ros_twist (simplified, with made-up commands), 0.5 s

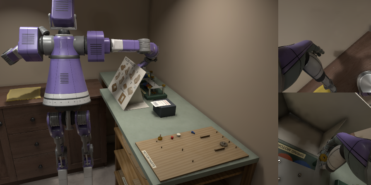R 279 -535 108, 0 -1 -100, -7 100 -1, 19, tips 14 31 123, 24 65 125, 6 65 124, -10 40 63. L 496 175 245, 0 0 -100, -100 0 0, 96, tips 15 12 123, 21 -106 124, 4 -106 125, -13 -107 122. Base. Camera -1440 -176 725, 90 -19 -39, -19 -98 4

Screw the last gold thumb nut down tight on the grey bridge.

right_twist: {linear: {x: -0.002, y: -0.001, z: 0.000}, angular: {x: 0.00, y: -0.01, z: -1.81}}
right_gripper: {position: 0.004}
right_thumb: {thumb_x: 0.001, thumb_y: 0.003, thumb_z: -0.001}
right_index: {index_x: 0.000, index_y: -0.003, index_z: -0.001}
right_middle: {middle_x: 0.000, middle_y: -0.002, middle_z: -0.001}
right_ring: {ring_x: 0.000, ring_y: 0.000, ring_z: -0.010}
left_twist: {linear: {x: 0.000, y: 0.000, z: 0.000}, angular: {x: 0.00, y: 0.00, z: 0.00}}
left_gripper: {position: 0.096}
left_thumb: {thumb_x: 0.000, thumb_y: 0.000, thumb_z: 0.000}
left_index: {index_x: 0.000, index_y: 0.000, index_z: 0.000}
left_middle: {middle_x: 0.000, middle_y: 0.000, middle_z: 0.000}
left_ring: {ring_x: 0.000, ring_y: 0.000, ring_z: 0.000}
cmd_vel: {linear: {x: 0.000, y: 0.000}, angular: {z: 0.000}}
